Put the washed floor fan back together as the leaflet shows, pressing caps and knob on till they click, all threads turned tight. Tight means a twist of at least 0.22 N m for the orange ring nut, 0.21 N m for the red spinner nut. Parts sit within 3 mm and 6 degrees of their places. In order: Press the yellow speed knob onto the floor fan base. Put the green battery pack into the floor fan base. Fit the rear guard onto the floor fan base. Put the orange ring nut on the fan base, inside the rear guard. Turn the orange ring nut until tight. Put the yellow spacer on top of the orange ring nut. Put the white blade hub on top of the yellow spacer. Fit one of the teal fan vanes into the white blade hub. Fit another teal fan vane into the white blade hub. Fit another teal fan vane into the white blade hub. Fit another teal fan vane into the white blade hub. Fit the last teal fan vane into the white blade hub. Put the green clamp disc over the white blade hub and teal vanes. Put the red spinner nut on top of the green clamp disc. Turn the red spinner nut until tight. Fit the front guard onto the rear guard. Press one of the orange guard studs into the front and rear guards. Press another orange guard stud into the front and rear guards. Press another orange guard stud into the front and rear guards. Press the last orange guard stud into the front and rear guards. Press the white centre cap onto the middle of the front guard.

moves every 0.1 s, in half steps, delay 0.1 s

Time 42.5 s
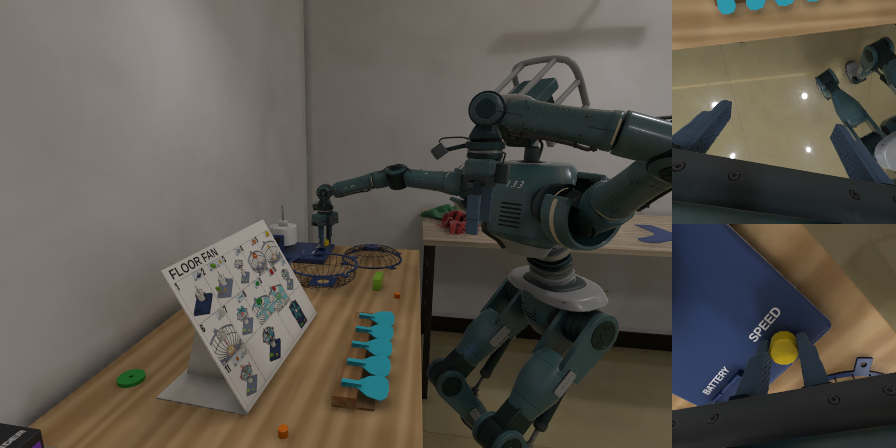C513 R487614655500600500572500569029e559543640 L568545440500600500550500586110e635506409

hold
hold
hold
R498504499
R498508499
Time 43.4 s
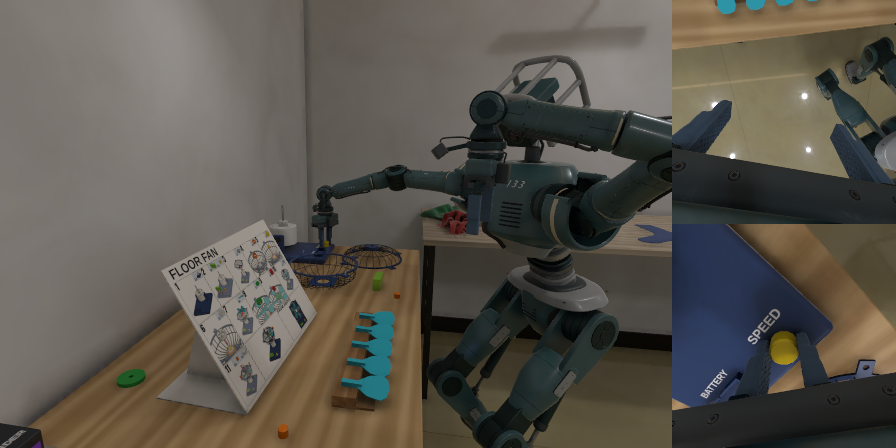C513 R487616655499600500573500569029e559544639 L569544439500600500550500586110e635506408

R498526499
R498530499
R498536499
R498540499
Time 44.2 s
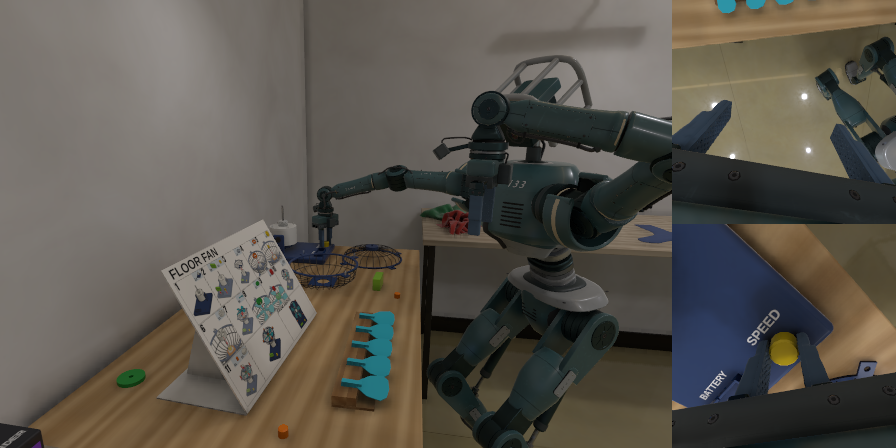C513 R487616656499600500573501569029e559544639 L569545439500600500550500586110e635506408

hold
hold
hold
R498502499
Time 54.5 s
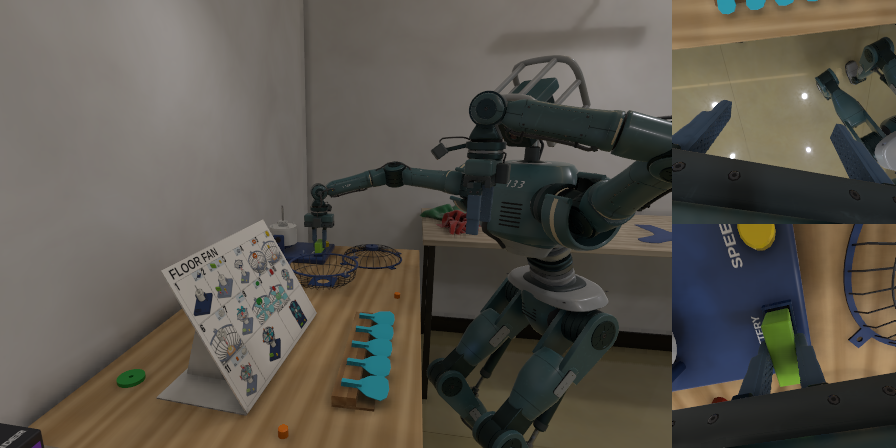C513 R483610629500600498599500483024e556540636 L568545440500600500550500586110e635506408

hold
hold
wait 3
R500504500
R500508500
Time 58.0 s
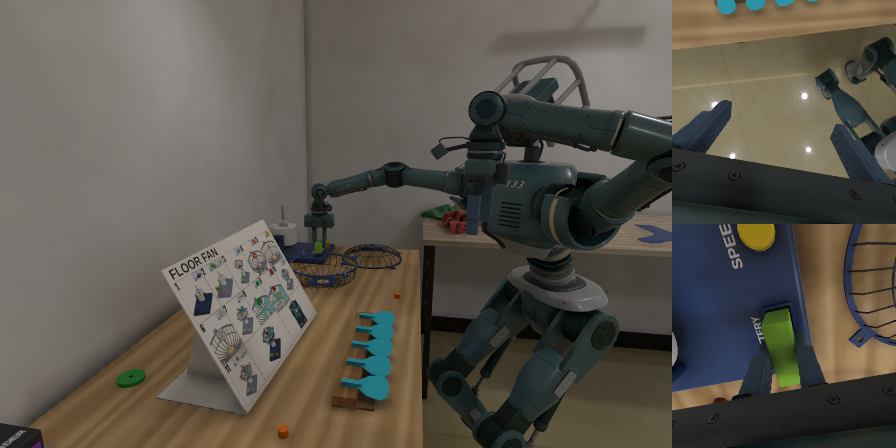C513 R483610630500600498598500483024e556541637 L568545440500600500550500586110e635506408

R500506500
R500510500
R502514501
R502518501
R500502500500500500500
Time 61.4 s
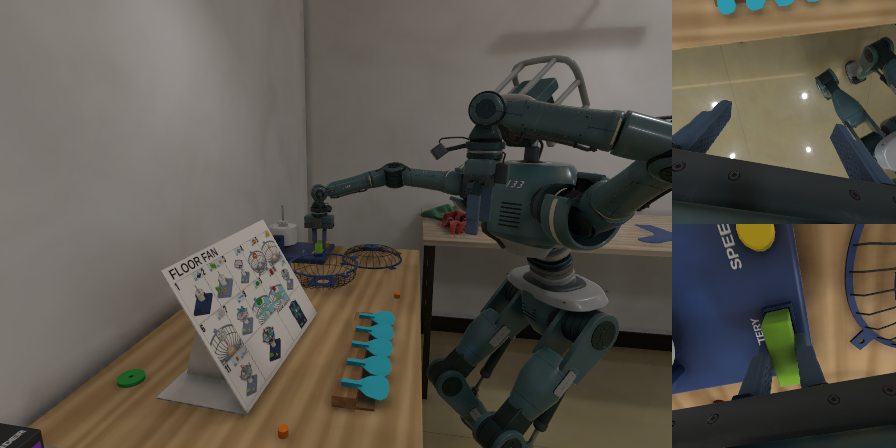C513 R483611630500600498598500483024e556541636 L568545440500600500550500586110e635506408

R500508500
hold
hold
R500500500500500500515
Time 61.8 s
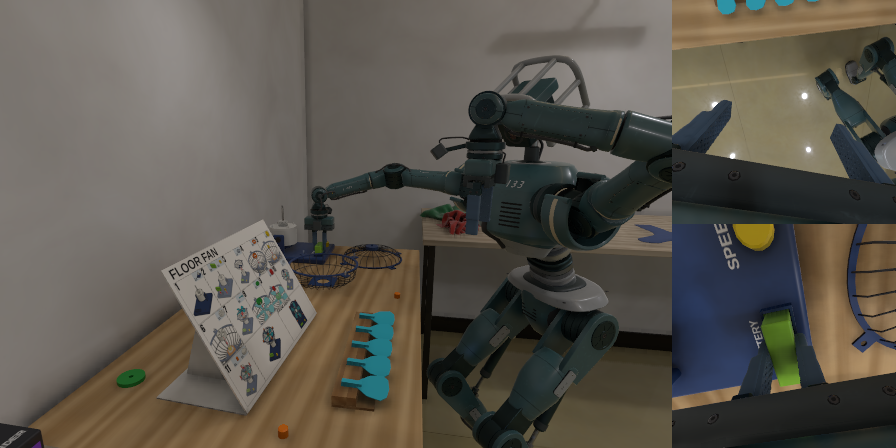C513 R483613630500600498598500483024e556542636 L568545440500600500550500586110e635506408

hold
hold
hold
R500486500
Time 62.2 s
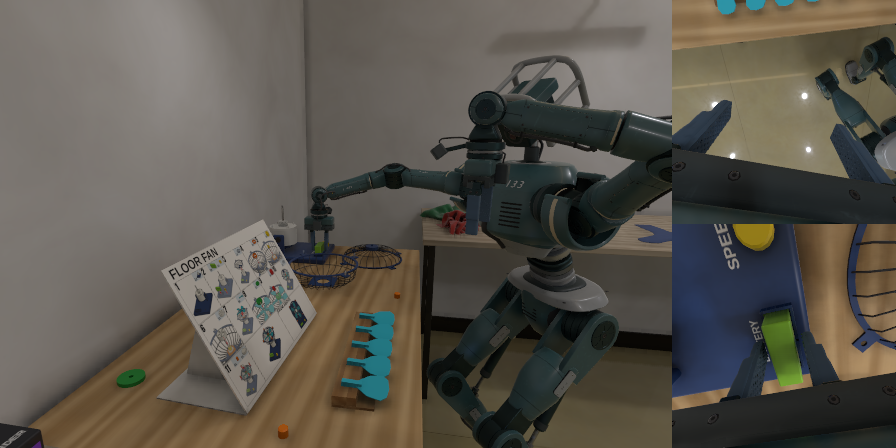C513 R483613630500600499598500483039e556542636 L568545440500600500550500586110e635506408

R501460498500498500500
R503442488501482503500
R509436469501452507500
R514446454500430511497
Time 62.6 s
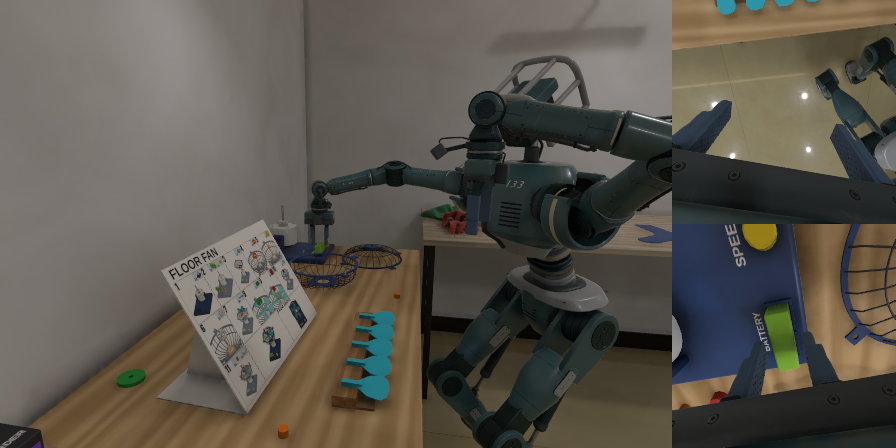C513 R483605629499600499599501488039e557539638 L568545440500600500550500586110e635506408

R517462446496420514500
R518476445494416515500
R519480443494416515500e522492519
R520480441491416511500e517492512
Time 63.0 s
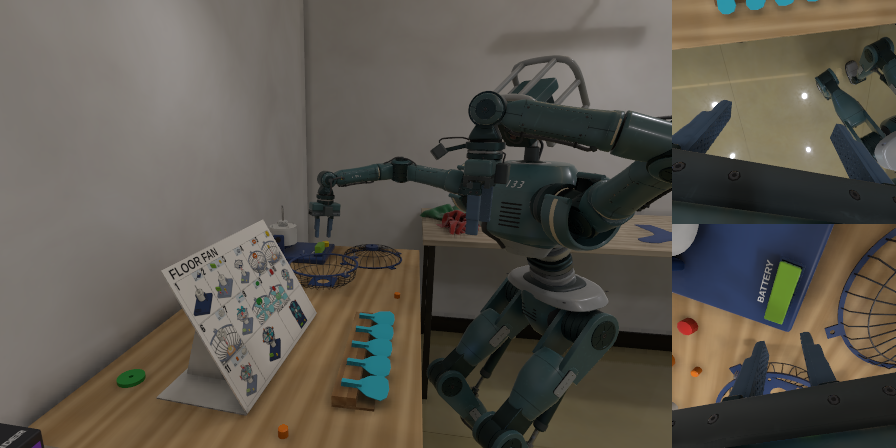C513 R487596618491599494589511544036e563537644 L568545440500600500550500586110e635506408

R522482440489414510500
R521496442488416508500
R522518446487422505500
R519538458489438504500
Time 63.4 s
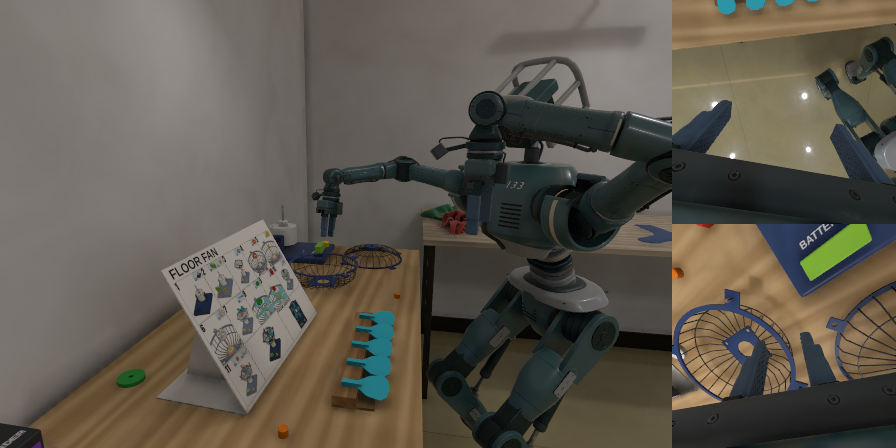C513 R492594604491597479539523589036e565538645 L568545440500600500550500586110e635507409

R510548478495468502500
R505540493497490501500
R500520500
R499506502500500500500
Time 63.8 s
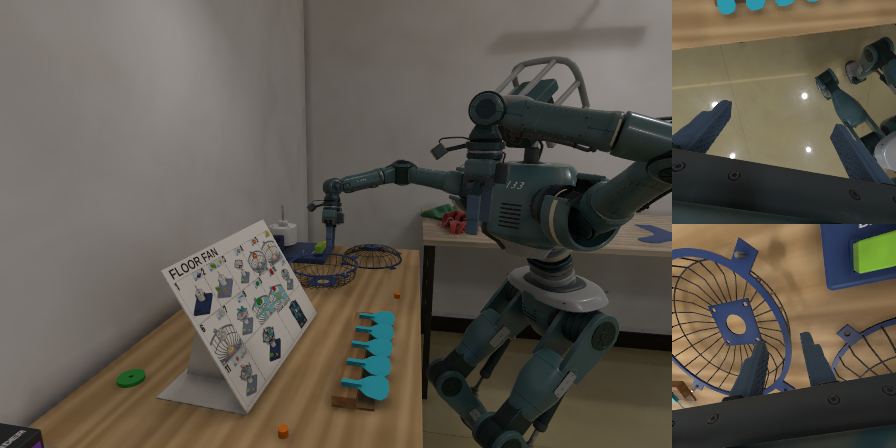C513 R494602599495596473518527595036e565540645 L568545440500600500550500586110e635507409

R500500500
hold
hold
hold
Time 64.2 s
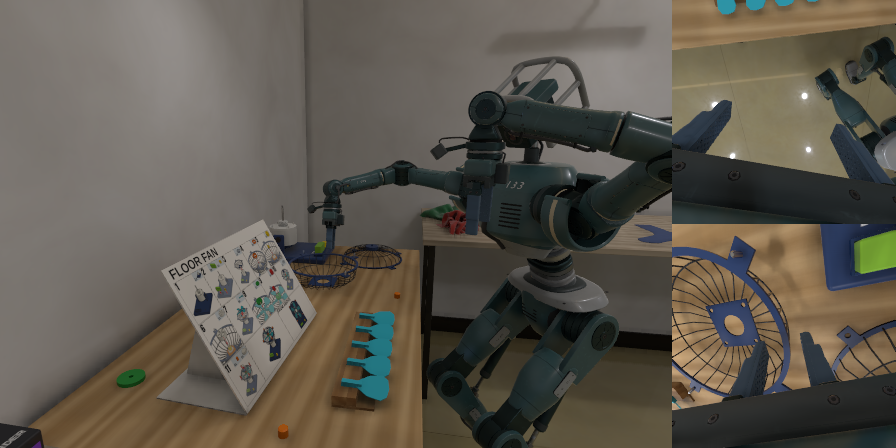C513 R494602599495596473518527595036e565540645 L568545440500600500550500586110e635507409

hold
R497512497
R496524494
R499530493
R499528493
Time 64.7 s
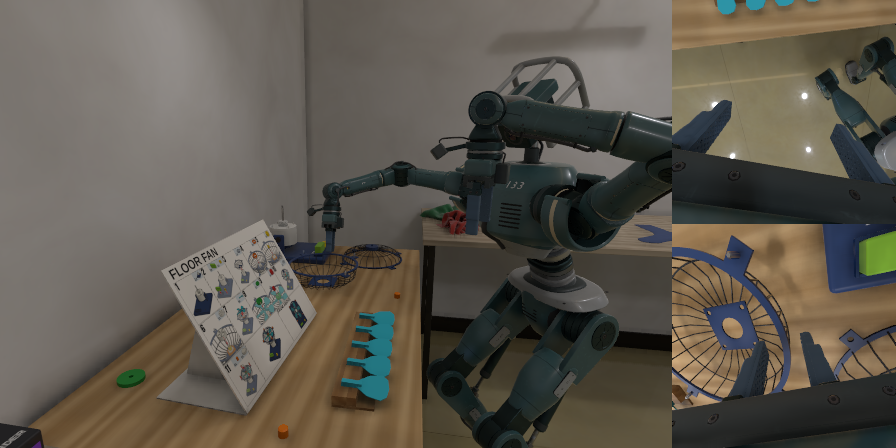C513 R493606599495596473518527594036e564541644 L568545440500600500550500586110e635507409

R500526491
R499526493
R499526493
R498524495
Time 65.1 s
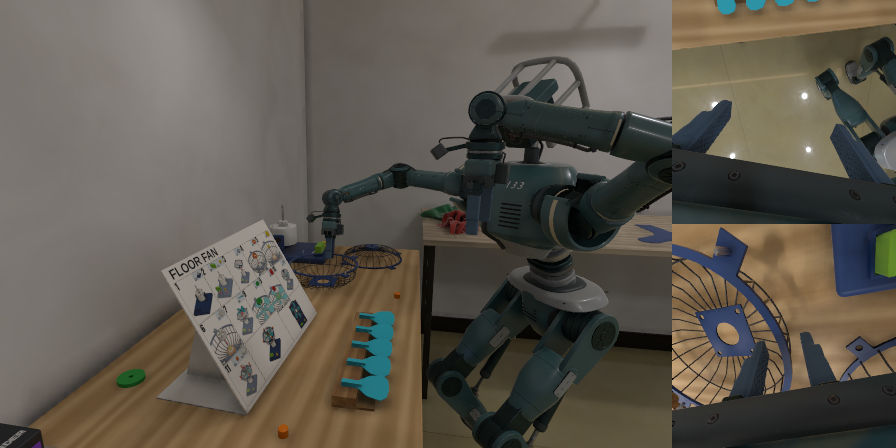C513 R493612597495596473518527595036e562543643 L568545440500600500550500586110e635507409

R500514496
hold
hold
R499500502500500500464
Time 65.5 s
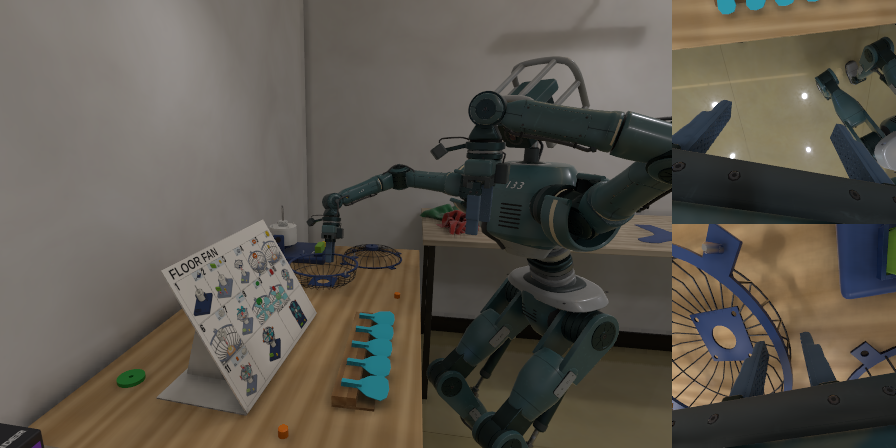C513 R493614596495596473518527594036e562544642 L568545440500600500550500586110e635507409

hold
hold
hold
hold
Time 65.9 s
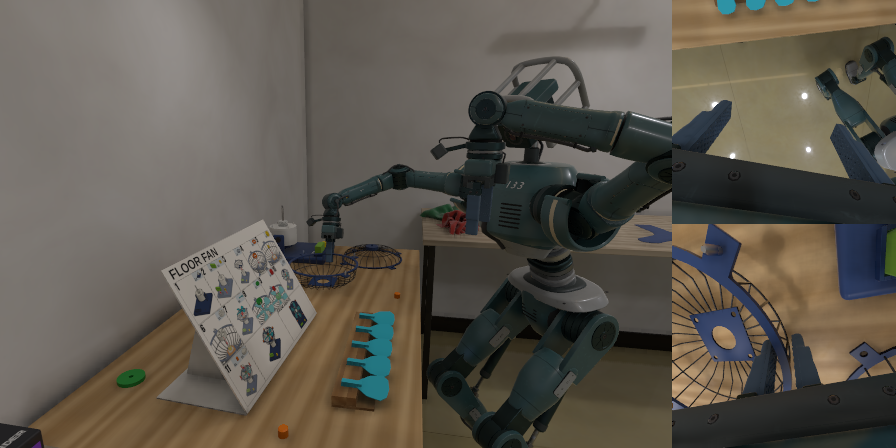C513 R493614596495596473518527594014e562544642 L568545440500600500550500586110e635507409

hold
hold
hold
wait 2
R497468501e505482502
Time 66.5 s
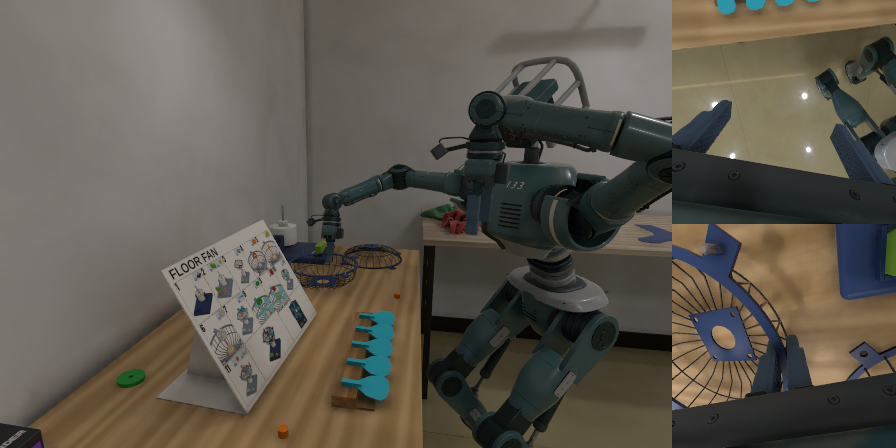C513 R493614596495596473518527595008e562544642 L568545440500600500550500586110e635507409

R496434505497504501500
R492406514497516501500
R487396529498530499500
R477398542500542500500
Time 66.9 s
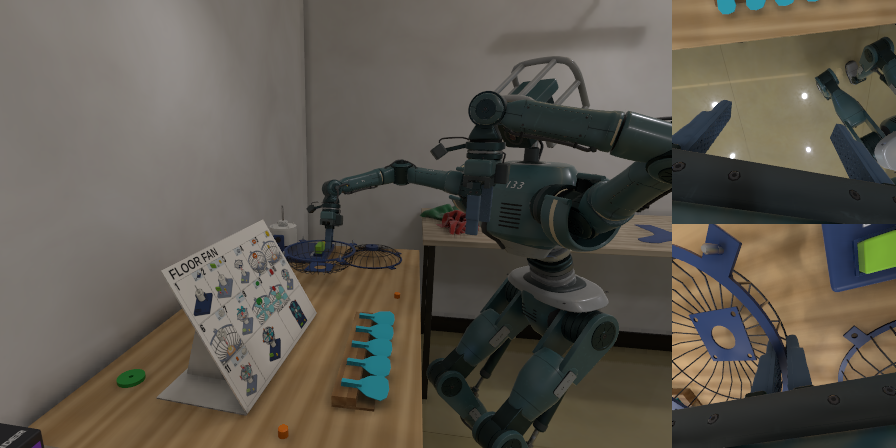C513 R492599599493596474526527593008e563539644 L568545440500600500550500586110e635507409

R471406555500554500500
R469422561497560501500
R467434564497560501500
R469438565499560502500
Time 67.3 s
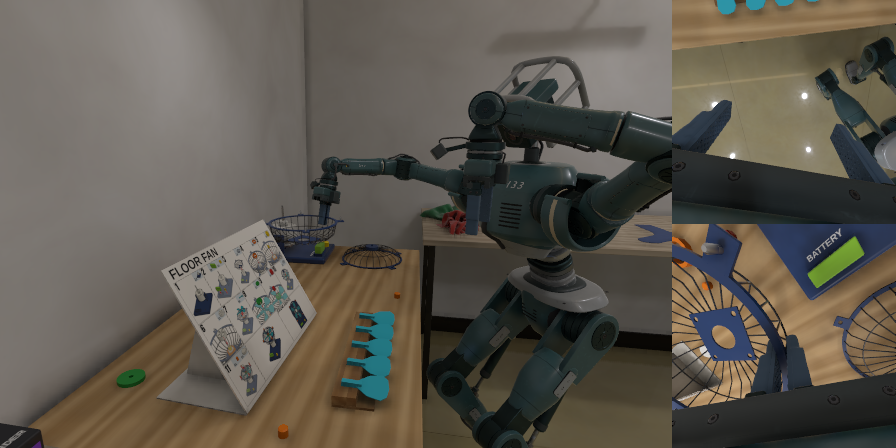C513 R486581611483596478561527574008e566535646 L568545440500600500550500586110e635507409

R470436563500560500500e499472493
R470436563500560500500
R469434565499562502500
R471438566501562503500
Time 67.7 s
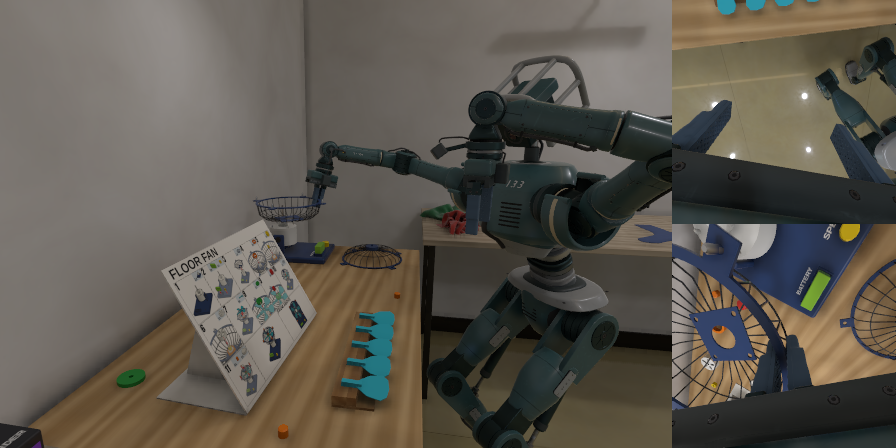C513 R479567625476596488588527539008e565530644 L568545440500600500550500586110e635506409

R472440564501560503500
R472448564501560503500
R473464560502556501500
R481500542502538501500
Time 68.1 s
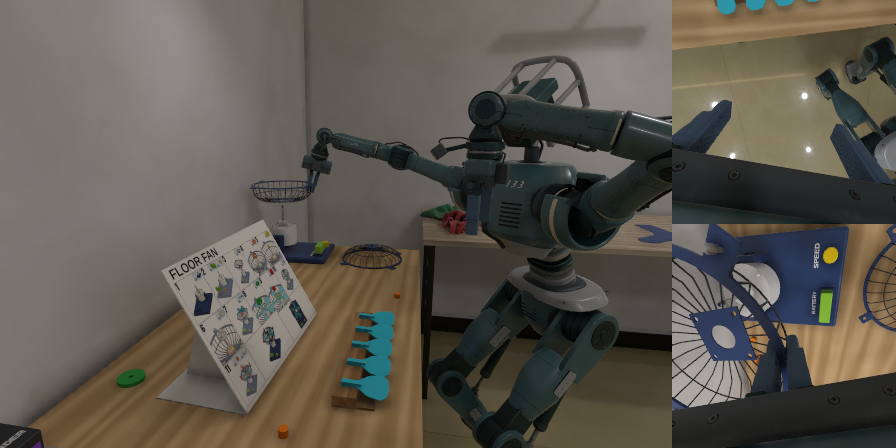C513 R473555639473596500596527496008e561524638 L568545440500600500550500586110e635506409

R488534521501518503500
R496532509499506502500
R499512502499502502500
hold
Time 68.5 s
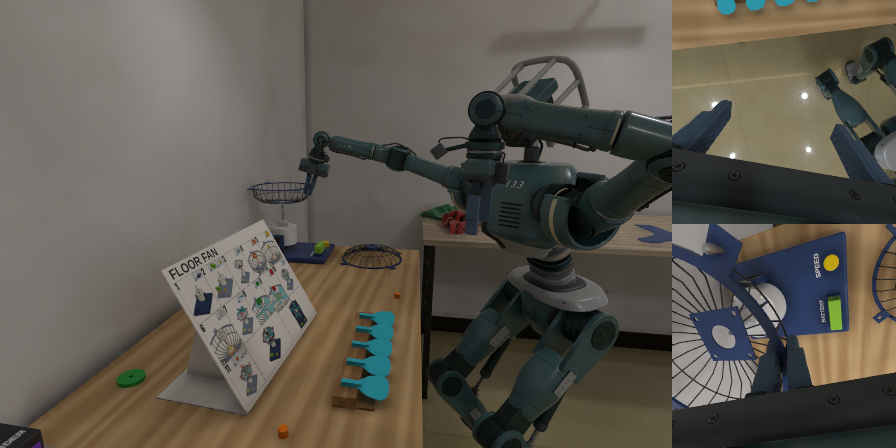C513 R471560644474596504595527482008e558525635 L568545440500600500550500586110e635506409

hold
hold
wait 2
R500522500502498501500
R499546502
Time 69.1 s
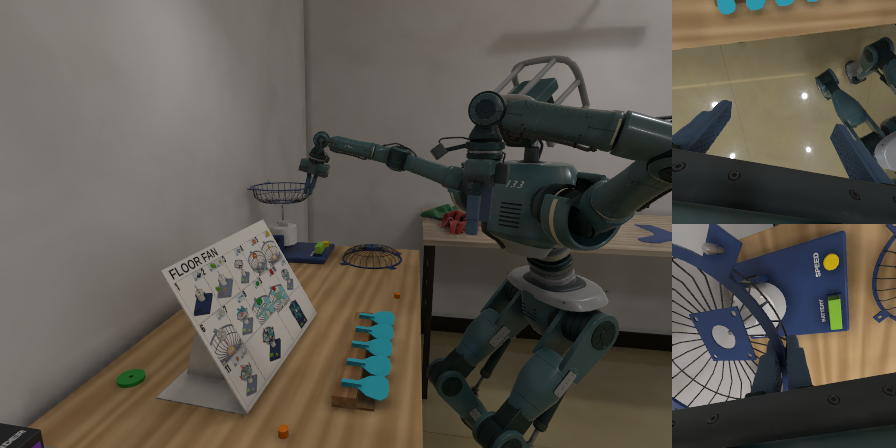C513 R471560643473596504595527482008e559525635 L568545440500600500550500586110e635506409

R499558502
R498556499
R500550500
R500542500
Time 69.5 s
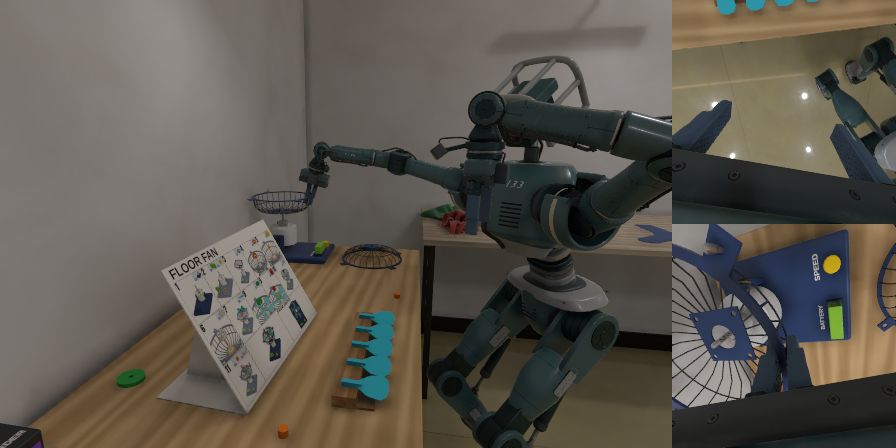C513 R471571644474596504595527483008e560530638 L568545440500600500550500586110e635506409

R500524500
hold
hold
hold
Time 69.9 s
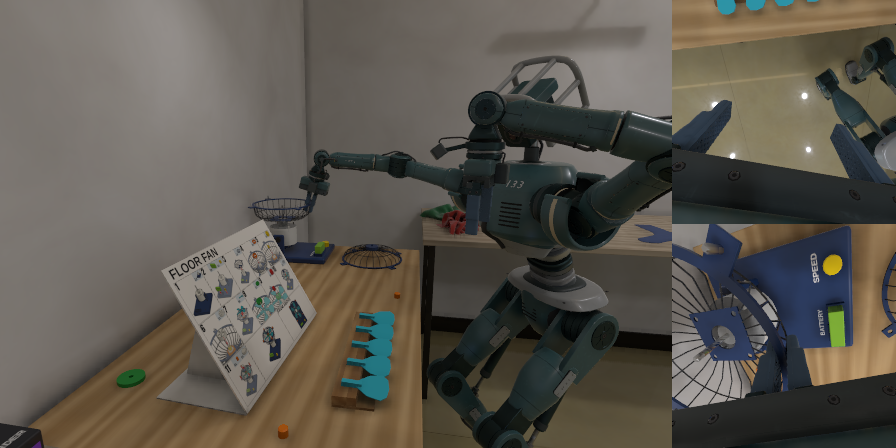C513 R471577644474596504595527483008e560532640 L568545440500600500550500586110e635506409

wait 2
R500500500501498503500
R500504500
R500508500
R500510500
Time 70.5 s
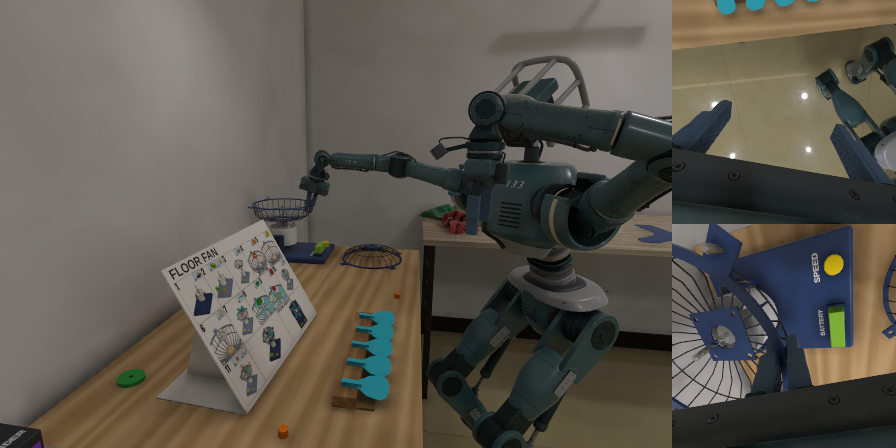C513 R471577643473596504595527484008e561532640 L568545440500600500550500586110e635506409

R500510500
R500508500
R500508500
R500508500
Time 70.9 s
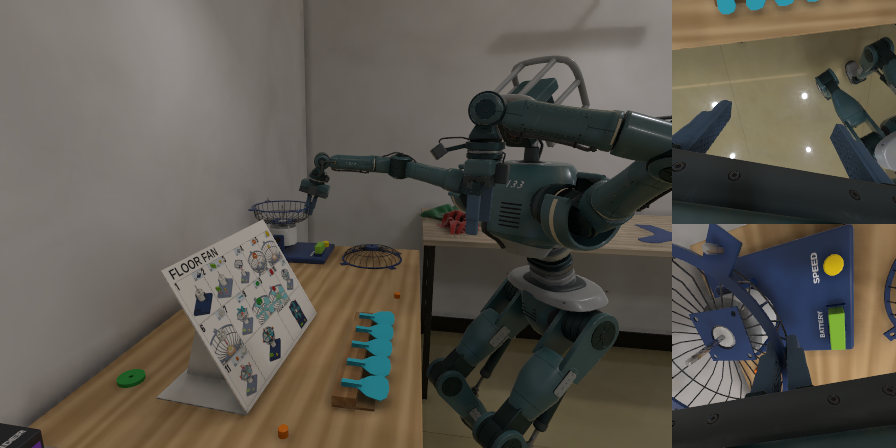C513 R471580643473596505595527484008e561533640 L568545440500600500550500586110e635506409

R500510500
R500508500
R500508500
R500508500
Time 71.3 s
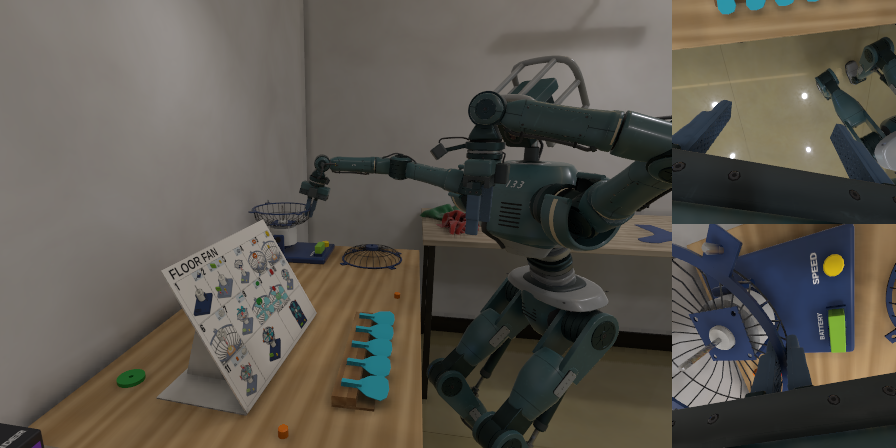C513 R471582643473596504595527484008e561534641 L568545440500600500550500586110e635506409

R500508500
R500510500
hold
R500502500
